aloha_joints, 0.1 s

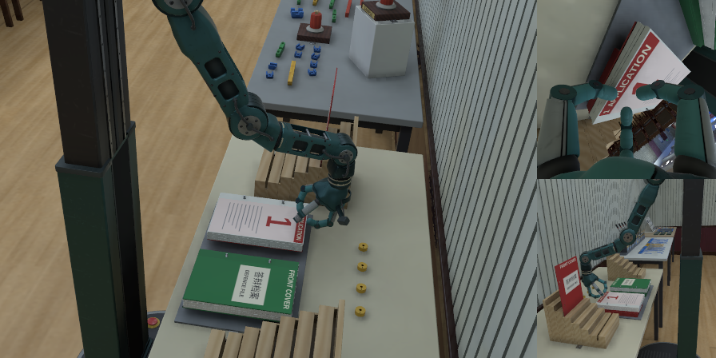R joints -20 21 53 -1 -71 -162, 369 133 813, -60 -2 -80, -80 -3 60, 30, tips 0 -23 137, 21 12 137, -20 12 137. Torso joints 819. Base. Camera 445 -1264 1900, -10 82 -57, 99 16 6
[-0.352, 0.361, 0.928, -0.020, -1.235, -2.823, 0.21, 0.000, -0.023, 0.137, 0.021, 0.012, 0.137, -0.020, 0.012, 0.137, 0.819, 0.000, 0.000, 0.000]

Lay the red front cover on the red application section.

[-0.345, 0.362, 0.971, -0.033, -1.225, -2.827, 0.21, 0.000, -0.024, 0.136, 0.021, 0.012, 0.137, -0.020, 0.012, 0.137, 0.819, 0.000, 0.000, 0.000]
